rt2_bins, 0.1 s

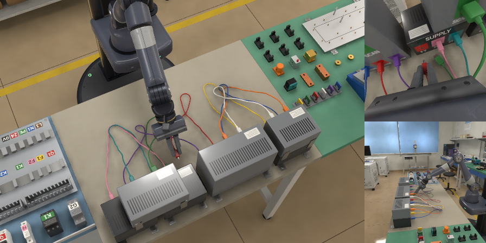R 681 -83 57, 64 -4 -77, -7 -100 -1, 13. Base. Camera 1267 -398 1503, -42 24 -88, 46 89 2

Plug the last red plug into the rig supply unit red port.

0 136 127 126 128 128 129 255 128 128 128
